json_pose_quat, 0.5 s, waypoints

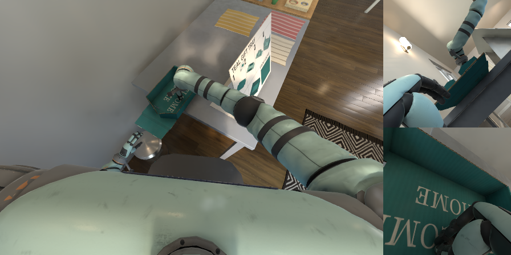R 505 117 812, -21 -12 -97, 83 50 -24, 0, tips 10 29 103, 18 35 103, 4 38 103. L 265 300 758, 79 -39 -48, -43 21 -88, 59, tips 12 -4 105, 17 -75 105, 3 -75 105. Base. Head 6 63. Camera 89 9 1400, 39 4 -92, 10 -100 -1
{"right": {"position": [0.505, 0.117, 0.812], "rotation": [0.061, -0.487, -0.865, 0.104], "gripper": 0.000, "thumb": [0.010, 0.029, 0.103], "index": [0.018, 0.035, 0.103], "middle": [0.004, 0.038, 0.103]}, "left": {"position": [0.265, 0.300, 0.758], "rotation": [0.269, -0.453, 0.730, -0.436], "gripper": 0.059, "thumb": [0.012, -0.004, 0.105], "index": [0.017, -0.075, 0.105], "middle": [0.003, -0.075, 0.105]}, "base": [0.000, 0.000, 0.000], "head": [0.099, 1.100]}

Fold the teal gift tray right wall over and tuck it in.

{"right": {"position": [0.504, 0.115, 0.806], "rotation": [0.062, -0.487, -0.865, 0.103], "thumb": [0.012, 0.031, 0.102], "index": [0.018, 0.040, 0.104], "middle": [0.003, 0.041, 0.104]}, "left": {"position": [0.286, 0.290, 0.741], "rotation": [0.311, -0.426, 0.687, -0.500], "gripper": 0.058, "index": [0.017, -0.074, 0.105]}}
